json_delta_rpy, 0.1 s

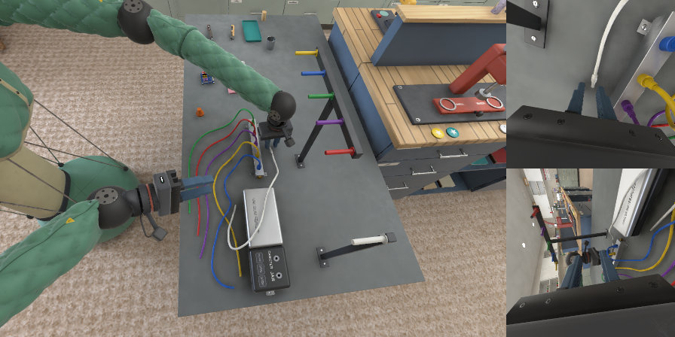R 737 -410 213, 94 19 -29, -25 -22 -94, 33. L 984 -205 22, 0 0 -100, -100 -2 0, 22. Camera 764 -639 742, 16 43 -89, 97 -21 8

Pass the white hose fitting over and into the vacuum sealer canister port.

{"left": {"position": {"x": -0.6, "y": -0.3, "z": -2.9}, "rotation": {"roll": 0.0, "pitch": 0.1, "yaw": 0.7}}}
